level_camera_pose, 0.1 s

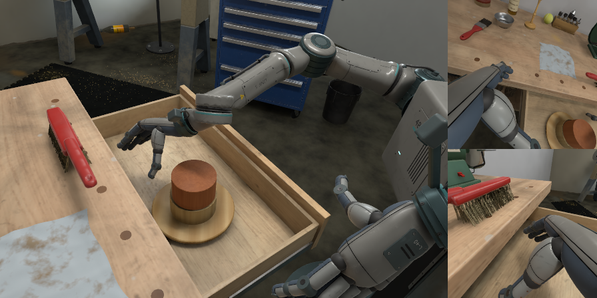R -168 495 531, -47 77 -43, -71 -3 71, 93, tips 15 -15 120, 21 105 118, 4 107 122, -12 107 118, -28 103 98. L 127 331 235, -48 61 64, 56 -35 75, 93, tips 15 37 105, 21 -130 99, 4 -132 103, -13 -133 99, -32 -124 77. Camera 621, 5 65 76, 100 -7 0
R458624383453577457429497571093t500500500i500500500m500500500r500500500l500500500 L532583309452561564556465575093t500500500i500500500m500500500r500500500l500500500

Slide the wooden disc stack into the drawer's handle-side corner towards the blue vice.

R454633389458581459425494565093t500505500i500494502m500496501r500499501l500499500 Lt500500499m500500501r500501500
